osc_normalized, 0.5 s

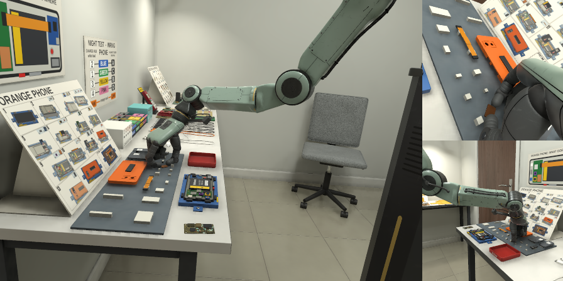R 495 411 4, 0 0 -100, -10 100 0, 6, tips 23 37 129, 24 73 130, 8 52 84, -13 48 75. Base. Camera -387 771 376, 82 -50 -27, -50 -86 8

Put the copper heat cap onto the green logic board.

[-0.024, -0.004, 0.062, 0.000, 0.000, 0.000, 1.00, -0.001, 0.007, -0.002, 0.000, 0.000, 0.000, 0.001, 0.001, -0.035, 0.000, 0.007, -0.020, 0.000, 0.000, 0.000]
